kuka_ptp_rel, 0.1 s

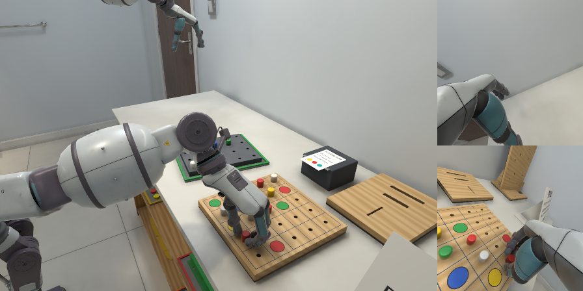R joints 10 35 21 91 2 -82 62, 502 -754 47, 0 1 -100, 19 -98 0, 18, tips 21 39 152, 34 76 154, 9 78 154. L joints 102 22 -95 76 59 -65 63, 879 -3 340, 0 0 -100, -100 0 0, 119, tips 22 14 152, 30 -130 154, 6 -130 154. Torso joints 548. Camera 174 -1078 512, 55 69 -47, 77 -64 -3

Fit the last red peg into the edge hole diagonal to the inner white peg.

R: PTP_REL {A1 0.20, A2 0.42, A3 0.17, A4 1.18, A5 0.37, A6 -1.46, A7 -0.18}
R: GRIP(18.9)
R: SET_index({index_x -0.1, index_y 1.6, index_z 0.3})
L: PTP_REL {A1 0.05, A2 0.03, A3 0.02, A4 0.03, A5 0.01, A6 -0.01, A7 -0.01}
